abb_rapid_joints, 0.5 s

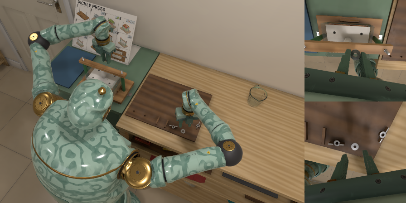R joints 119 47 -110 112 -109 95 -10, 470 -216 81, -1 0 -100, 68 -73 -1, 35. L joints 131 55 -102 104 -113 123 9, 473 288 218, -1 0 -100, 4 -100 0, 22. Torso joints 260. Base. Camera -143 -439 1123, 49 34 -81, 59 -80 2
T_ROB_R: MoveAbsJ [118.9,47.3,-110.4,112.0,-109.4,94.9,-9.7], vmax, fine, tool0;
T_ROB_R: g_MoveTo 35.2;
T_ROB_L: MoveAbsJ [131.1,55.2,-101.9,104.1,-112.6,122.6,8.8], vmax, fine, tool0;
T_ROB_L: g_MoveTo 22.4;
Set_torso [260.1];
Set_base [0.0,0.0,0.0];

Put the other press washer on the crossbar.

T_ROB_R: MoveAbsJ [111.9,46.6,-111.9,111.7,-113.7,88.7,-5.5], vmax, fine, tool0;
T_ROB_L: g_MoveTo 0.0;
